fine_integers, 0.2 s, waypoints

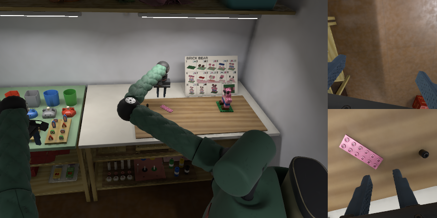R 508 -927 107, 0 0 -100, 96 27 0, 33. L 865 -51 326, 0 0 -100, 0 100 0, 110. Base. Camera 268 564 1071, 12 -81 -58, -98 -18 6
50834,-92718,10696,-18963,-24972,-22,3325,86498,-5138,32611,7,-31395,-36,11000,0,0,0

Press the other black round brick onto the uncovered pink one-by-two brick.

55648,-91727,8661,-18983,-25019,-73,3325,86515,-5129,32594,6,-31391,-27,11000,2,0,-2
